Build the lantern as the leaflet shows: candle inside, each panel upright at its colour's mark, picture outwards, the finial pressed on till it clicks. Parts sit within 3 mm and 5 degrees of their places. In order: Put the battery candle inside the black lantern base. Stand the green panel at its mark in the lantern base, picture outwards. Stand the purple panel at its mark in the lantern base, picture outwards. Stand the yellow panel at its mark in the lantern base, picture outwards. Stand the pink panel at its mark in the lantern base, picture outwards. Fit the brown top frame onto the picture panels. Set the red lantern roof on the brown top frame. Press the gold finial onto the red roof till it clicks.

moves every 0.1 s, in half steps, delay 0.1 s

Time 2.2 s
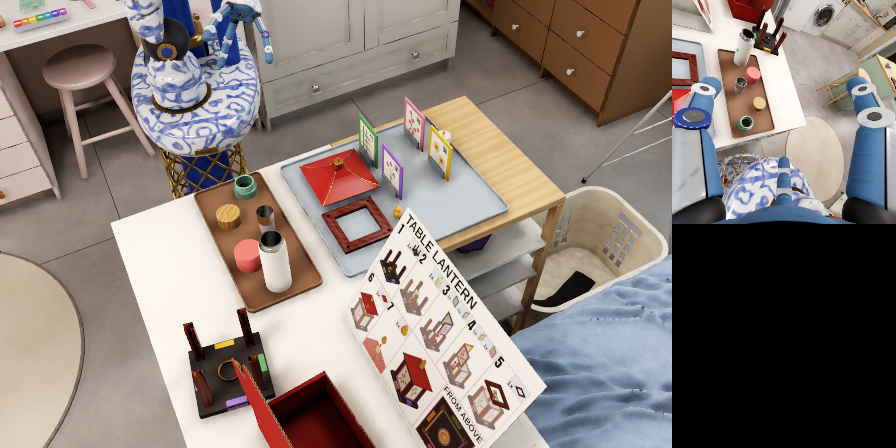C549 R439715555481552417402490516142t500418647i571541647m429541647e375652599

hold
R500494500
R500480500e500482500
R500464500e500464500
R500452500e500454500
R498452499e498456499
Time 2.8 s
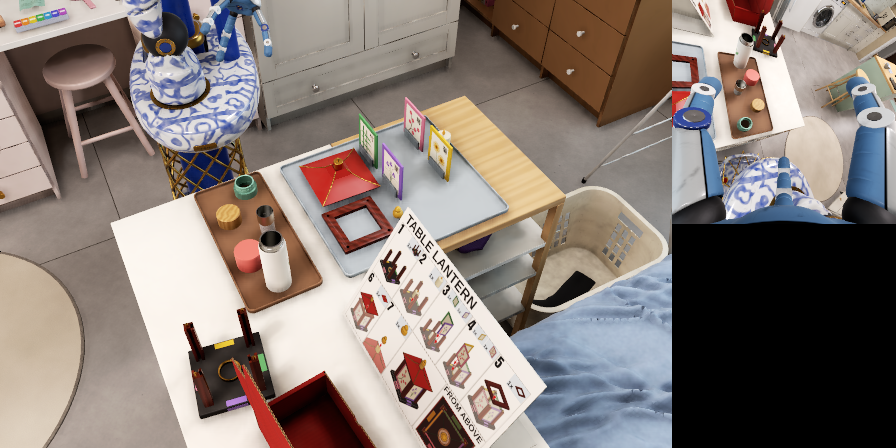C549 R439710555481552417402490516142t500418647i571541647m429541647e375649599

R498456499e500456500
R500468500e504458502
R500484500e504476502
hold
R500500500
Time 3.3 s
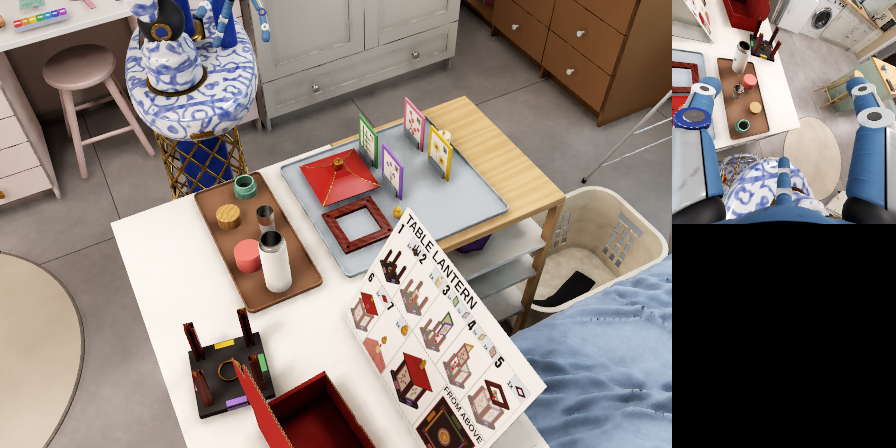C549 R439702555481552417402490516142t500418647i571541647m429541647e375638599

hold
hold
hold
B501506506
B501516516
B502527526
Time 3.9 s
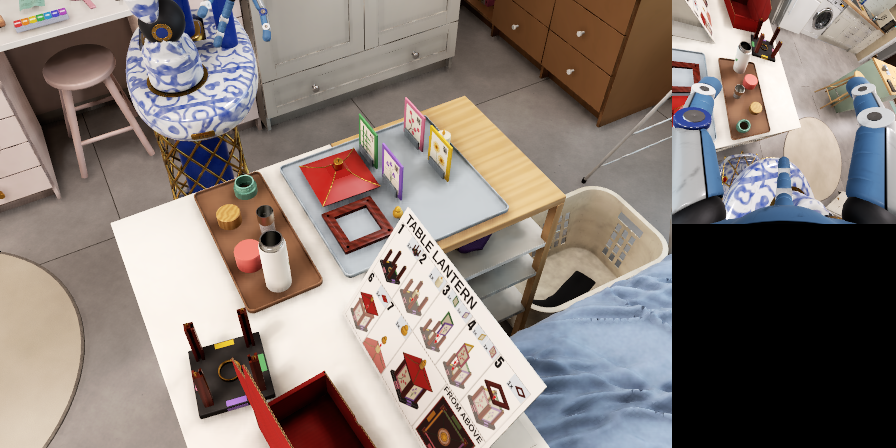C549 R441701556482552416402490515142t500418647i571541647m429541647e376639599

B502536535
B503542541
B503544543
B503543542
B502539538
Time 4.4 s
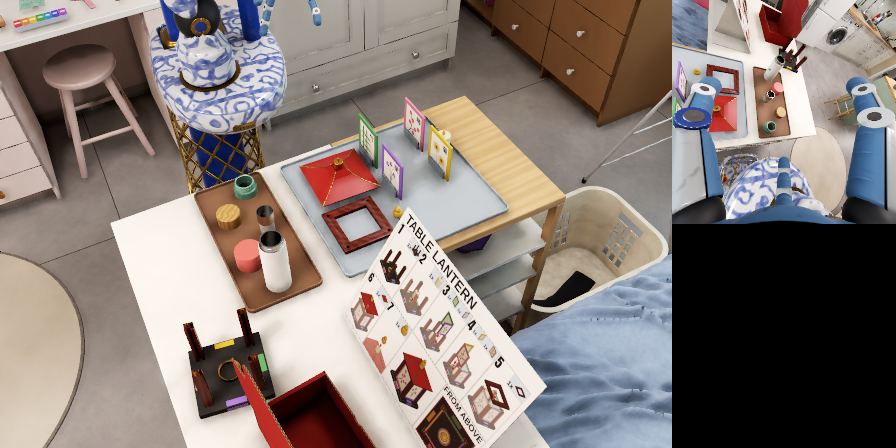C549 R469702568493552415401490502142t500418647i571541647m429541647e397639601

B502532531
B501522521
B501510510
hold
hold
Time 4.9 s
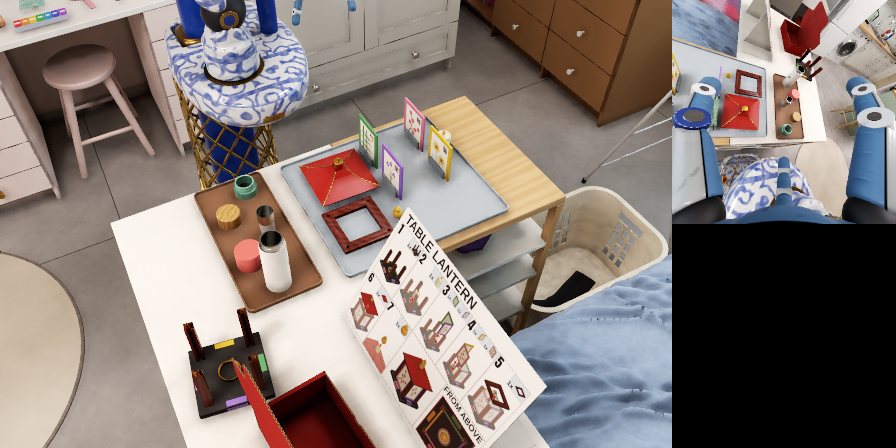C549 R485702578500552414401490493142t500418647i571541647m429541647e413639605

hold
hold
hold
hold
R518514499504510495500t500504500i496498500m504498500
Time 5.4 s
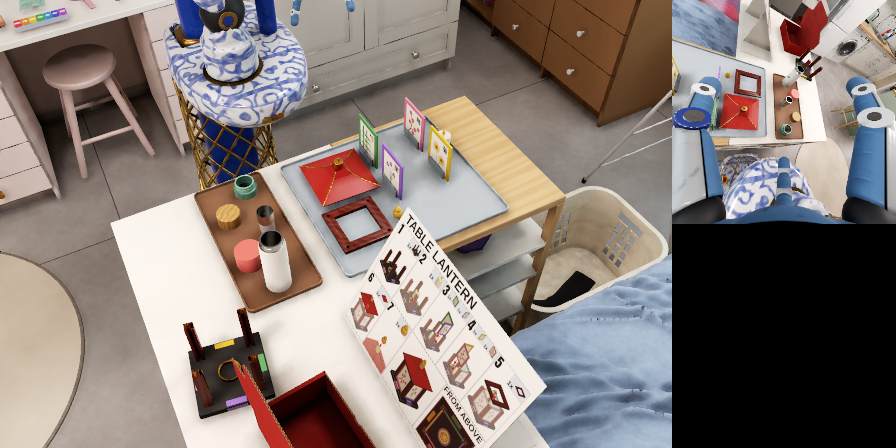C549 R484701577500552414401490494142t500418647i571541647m429541647e412639605

R539530495508520489500t500510500i492495500m508495500
R563544493514528481500t500512500i490494500m510494500
R574554491516534475500t500510500i491495500m509495500
R580560490519538472500t500507500i491495500m509495500
R583564490520538467500t500506500i491495500m509495500
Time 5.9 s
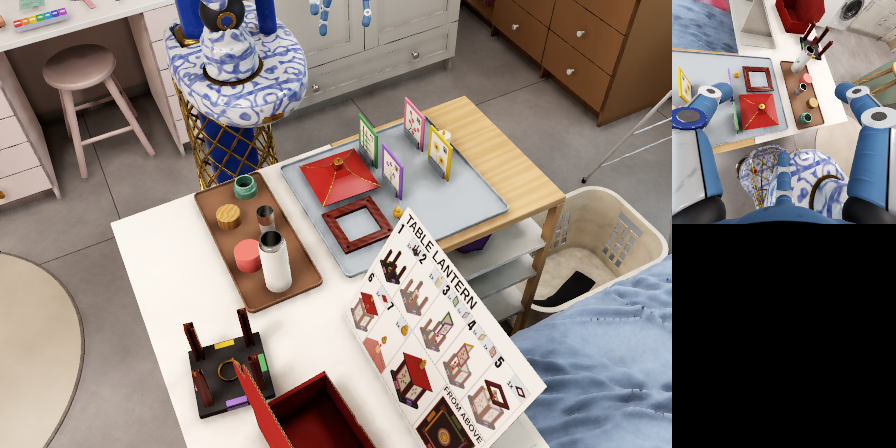C549 R498712576489561422402504517121t500431647i559534647m441534647e429637611

R580562490520534457500t500505500i491495500m509495500
R576560489516526449500t500506500i491495500m509495500
R569556492513516442500t500507500i491495500m509495500
R566554492511512438500t500508500i491494500m509494500
R569554492516516442500t500508500i490494500m510494500
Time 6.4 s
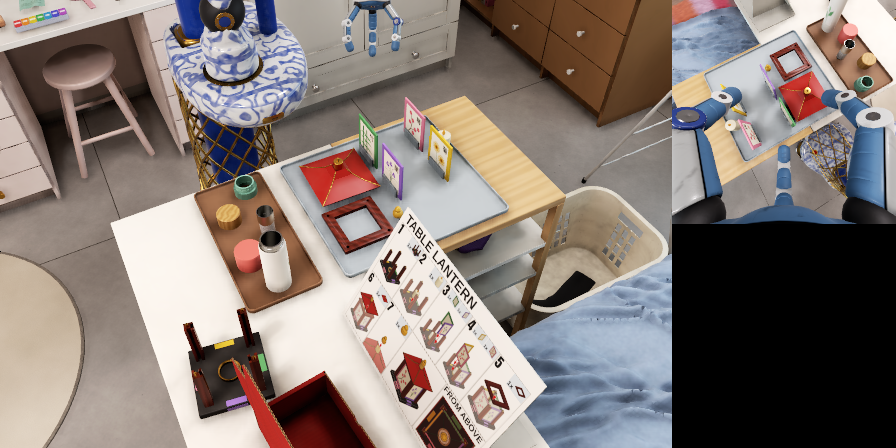C549 R518729573500575434418538543095t500441647i546527647m454527647e447640614

R574560491521526448500t500508500i490494500m510494500
R580562490529534459500t500508500i490494500m510494500
R583562490533540470500t500508500i489494500m511494500
R581560489534546481500t500510500i494497500m506497500
R580558490536548492500t500512500i495497500m505497500
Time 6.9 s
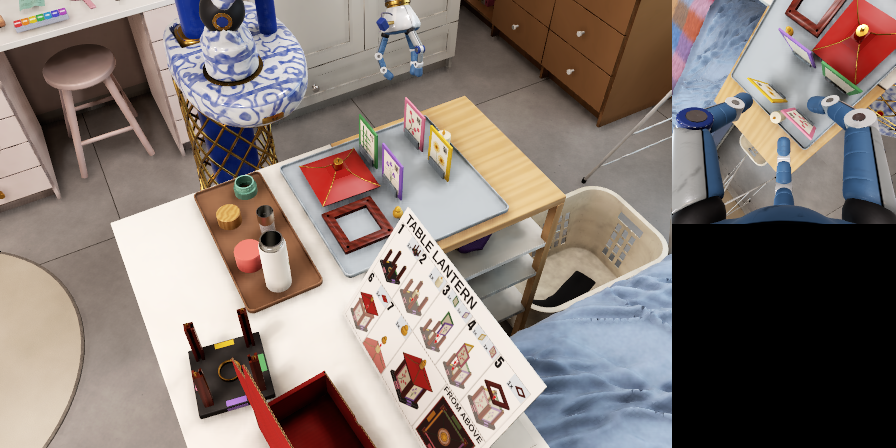C549 R538746571511585449454550573064t500453647i532518647m468518647e461646614

R580558490537550498500t500512500i496498500m504498500
R580562490534550498500t500503499i494496498m506496498e596580462
R574570491531546496500t500511496i483490493m517490493e587586461
R566576492527540498500t500502499i499499499m501499499e573588460
R542576494517526498500t500510498i493496498m507496498
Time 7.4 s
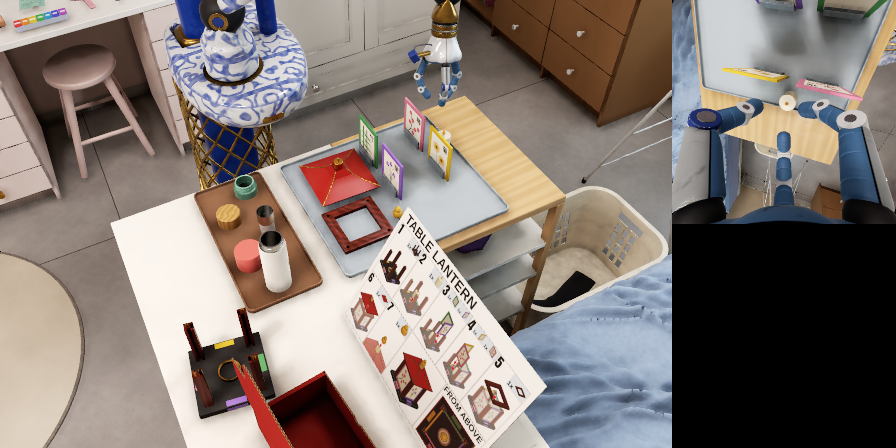C549 R558764568495597475494525597036t500468645i520511644m480511644e487665605

R521572498510512497500t500499502i508505503m492505503
R506552502
R500532500
R500516500
R500506500
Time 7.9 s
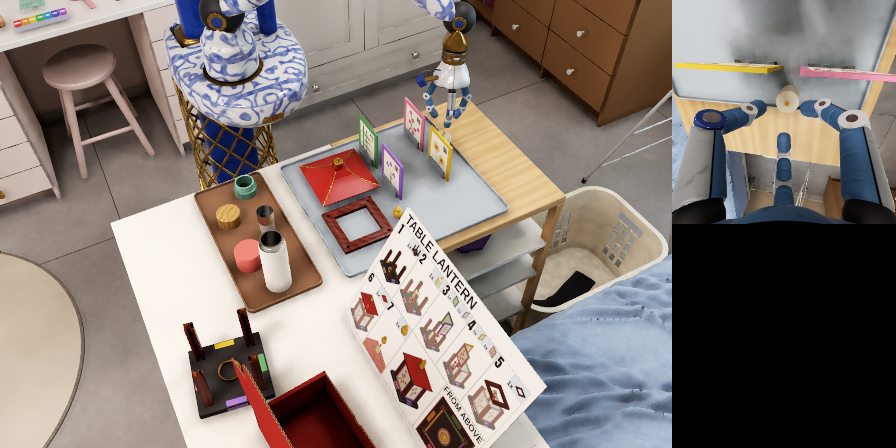C549 R562778568494598482503519598045t500469647i526515646m474515646e496677600

R500502500
hold
hold
hold
R500518497
R498536496
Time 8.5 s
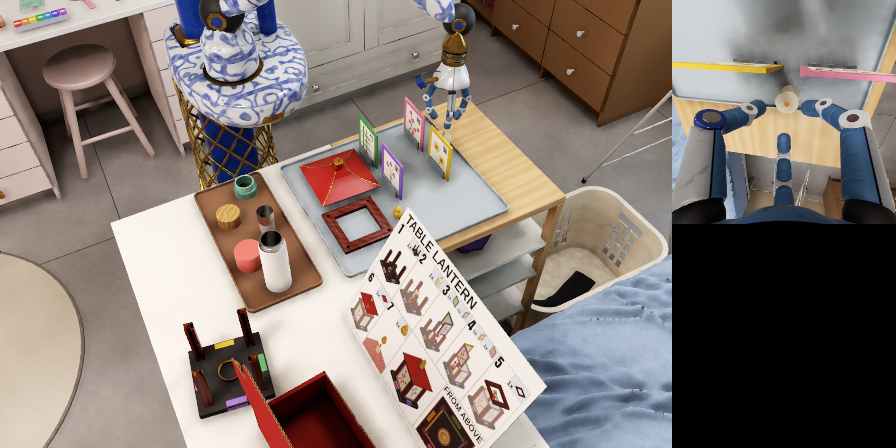C549 R562779568494598482503519598046t500468647i527515646m473515646e496678600

R498552496502500501500
R498556499
R500550500
R500534500
R500516500
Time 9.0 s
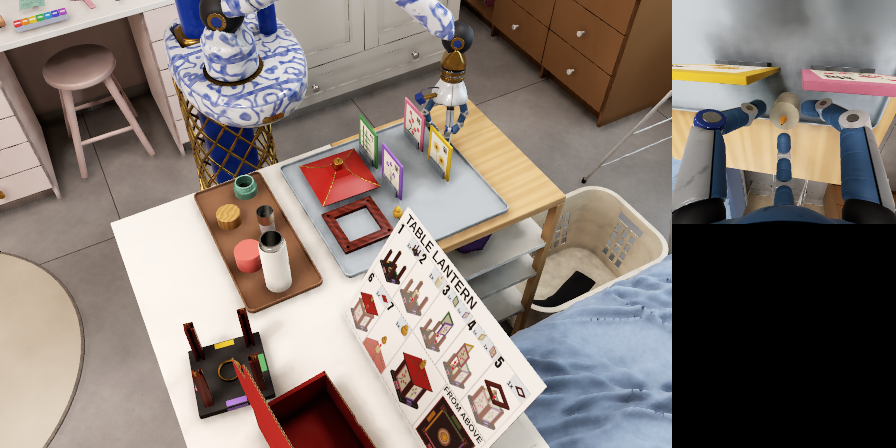C549 R562791567494598482503518598046t500468647i527515646m473515646e500684598

hold
R500500500
Rt500503500i499499500m502499500
Rt500505500i497498500m503498500
Rt500505500
Rt500505500i497498500m503498500
Rt500505500i497498500m503498500
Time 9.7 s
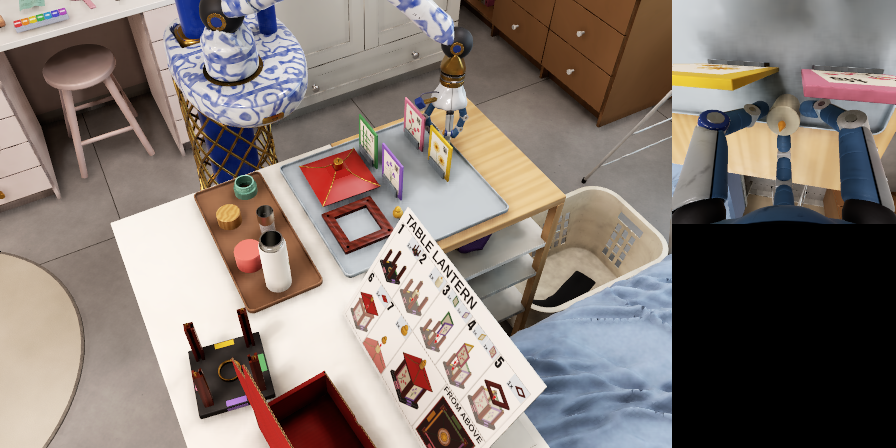C549 R562794567494598482503518598040t500472647i525514646m475514646e500686598

Rt500505500i496498501m503498501
Rt500499500i501500501m503498501
Ri501500500m504498500
Rt500505498i494496497m504498498
Rt500513496i486492494m511494494
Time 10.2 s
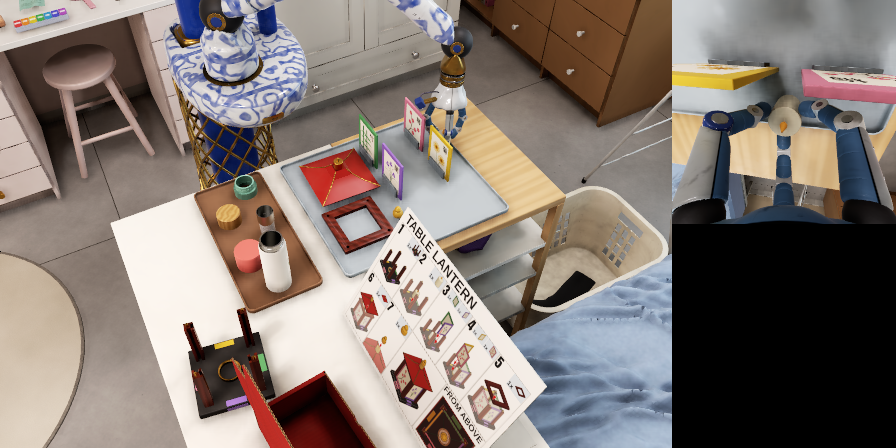C549 R562793567494598482503518598036t500474647i524514647m479512647e500686598

Rt500515495i483491493m514492493
Rm514492493
Ri484490493
hold
hold
R498476499
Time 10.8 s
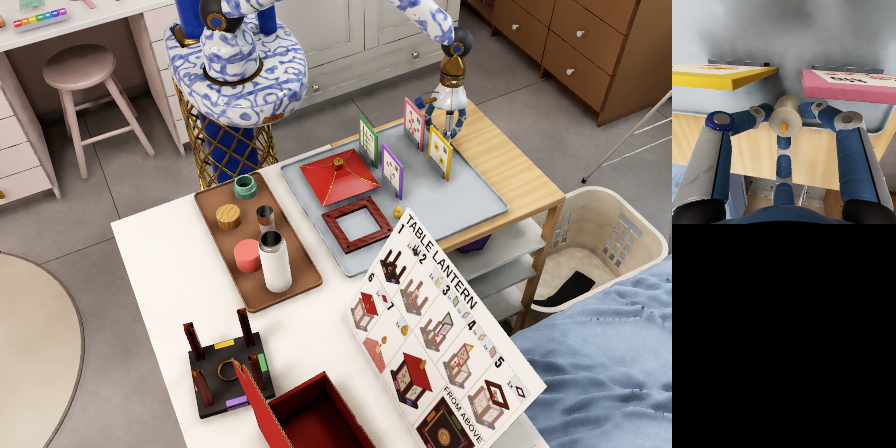C549 R562794567494598482503518598032t500477647i523514646m480512646e500686598

R498448499
R497420500
R497404500e473452510
R497394500m515492493e471452508
R496392499501500498500t500514494i482488491m517491491e468452506
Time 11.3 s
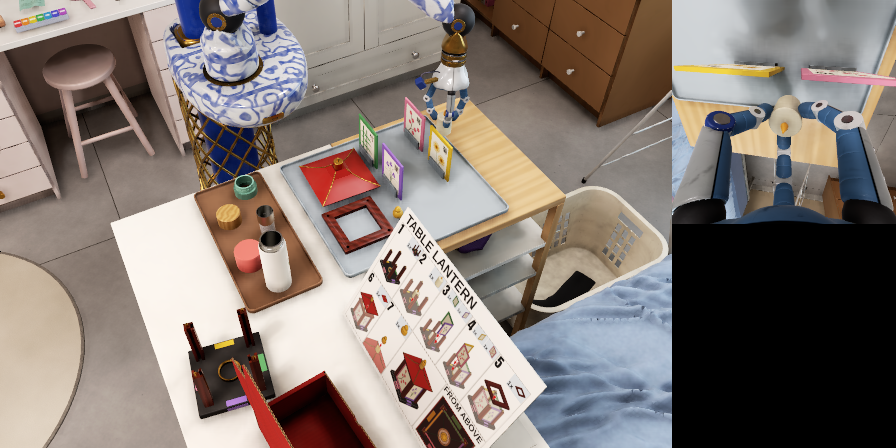C549 R562776567494598482503518598032t500477647i523514646m480512646e496677599

R484398491498502496500t500516493i480487490m519490490
R466412482496504492500i479487489m520490490
R439446469492508484500
R414480455490512477500i478487489
R400500450490514477500
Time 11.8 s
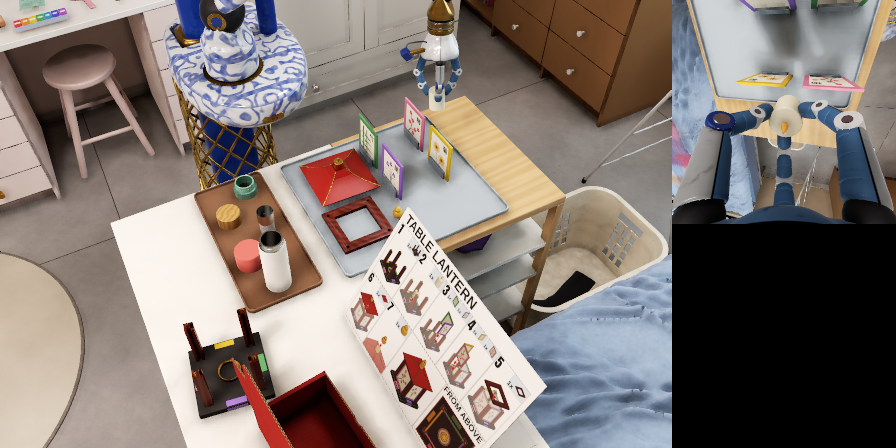C549 R553755562503598478508522597032t500478646i523514646m480512646e483661601

R400506450490514480500
R403508449492518484500
R403508449494520488500
R403508449496522495500
R405506450500524500500t500511495i484491493m514493494
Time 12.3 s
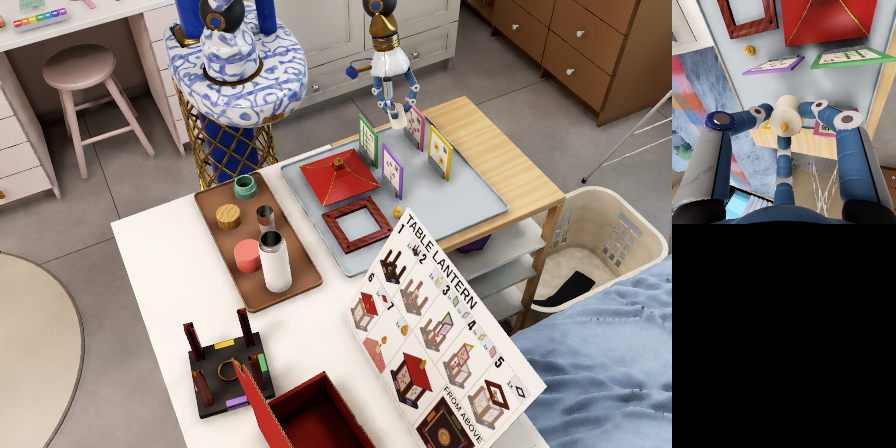C549 R527756549515594469527526593032t500478646i523514646m480512646e463647601

R406506449502526501500t500513495i482490492m516492493e474488495
R406508449502526504500t500512495i483490492m515493493
R411506452502526504500t500514494i481488491m517491492
R417506455502526501500t500515493i479487489m519490490
R434504465502522501500t500514494i481489491m517492492
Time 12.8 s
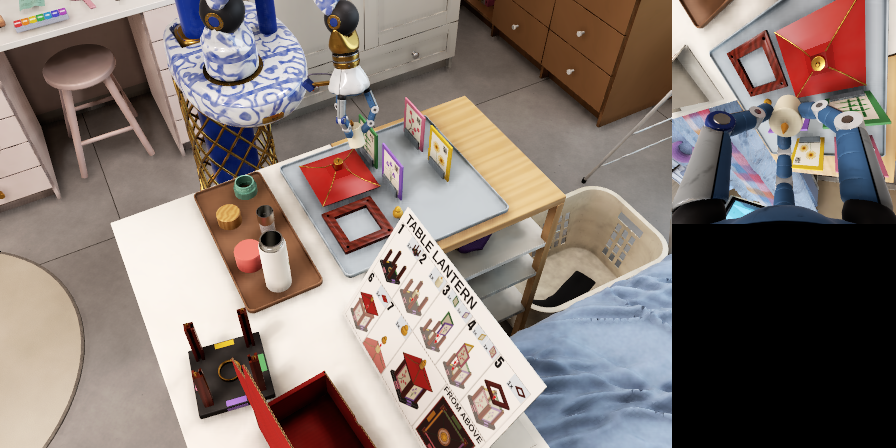C549 R502758536507595468548525584032t500478646i522514646m480512646e455643599

R454502475500516503500t500512495i483490492m515493493
R477502488t500511496i484490493m514493494
R494500495
hold
hold
hold
